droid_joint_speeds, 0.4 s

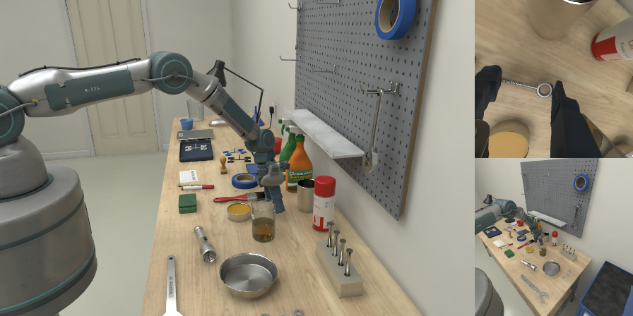R joints 22 77 59 157 -36 33, 689 -333 38, 6 -27 -96, -62 -77 18, 82. Torso joints 448. Camera -217 -880 644, 73 58 -37, 61 -79 -3

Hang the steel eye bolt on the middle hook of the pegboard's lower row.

[-0.03, -0.51, 0.42, -0.05, 0.09, -0.30, 0.20, 0.000]
